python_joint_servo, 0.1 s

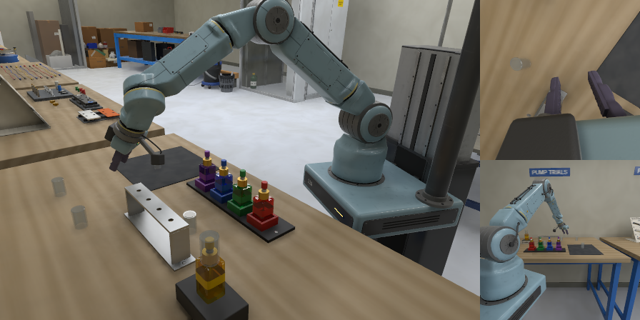R joints -5 46 4 79 -41 40 42, 743 33 114, 43 -20 -88, -40 -92 1, 40. Torso joints 518. Base. Camera 637 818 448, -23 -89 -40, -97 24 2
arm.servo_j([-0.079, 0.796, 0.066, 1.382, -0.717, 0.697, 0.735])
arm.gripper.move(0.040)
torso.move(0.518)
base.move(0.000, 0.000, 0.000)

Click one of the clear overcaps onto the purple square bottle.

arm.servo_j([0.028, 0.878, 0.157, 1.273, -0.727, 0.565, 0.551])
